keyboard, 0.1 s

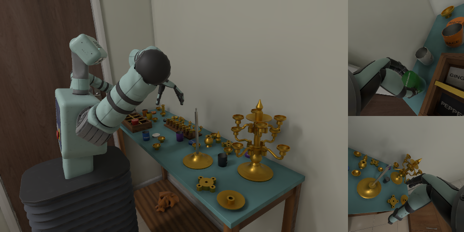R -34 245 861, 1 100 0, 100 -1 -7, 81, tips 13 -10 103, 18 89 104, 3 90 105. L -433 511 1627, 0 100 1, 9 1 -100, 42, tips 12 -12 104, 18 -67 105, 3 -67 105. Base. Camera 580, -2 33 94, 100 6 0

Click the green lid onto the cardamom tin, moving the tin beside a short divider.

L> d2 r20 s6 e1 x15
